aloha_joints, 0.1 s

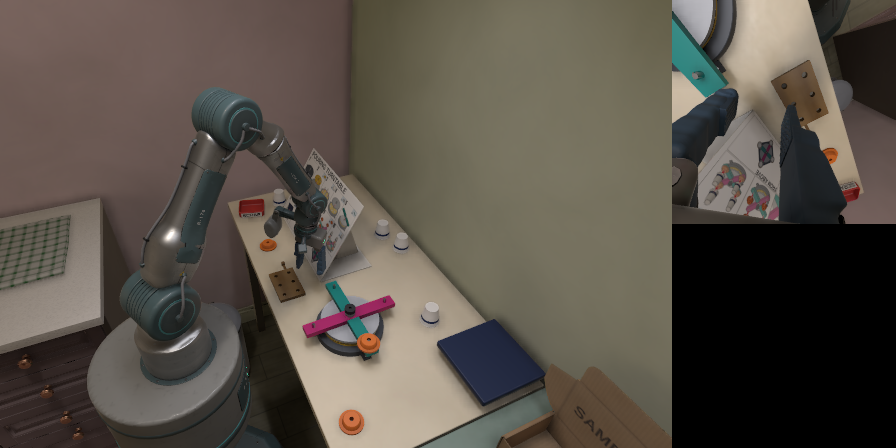R joints -40 30 120 15 33 -33, 350 314 118, -13 7 -99, -86 49 15, 56. Torso joints 212. Base. Camera 296 -671 1022, 13 78 -61, 99 -16 0
[-0.698, 0.522, 2.101, 0.256, 0.581, -0.570, 0.62, 0.212, 0.000, 0.000, 0.000]

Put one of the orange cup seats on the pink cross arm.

[-0.821, 0.567, 2.032, 0.255, 0.613, -0.591, 0.62, 0.212, 0.000, 0.000, 0.000]
